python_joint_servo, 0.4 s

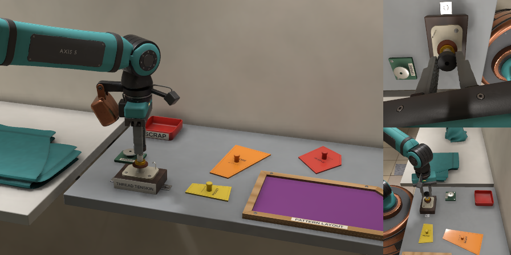R joints 35 -7 113 0 74 -135, 479 -297 105, 0 0 -100, -98 -17 0, 27. Camera -817 -780 758, 88 24 -40, 27 -96 0
arm.servo_j([0.617, -0.126, 1.972, -0.001, 1.292, -2.362])
arm.gripper.move(0.027)

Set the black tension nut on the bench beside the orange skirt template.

arm.servo_j([0.616, -0.130, 1.956, -0.001, 1.312, -2.358])
arm.gripper.move(0.021)
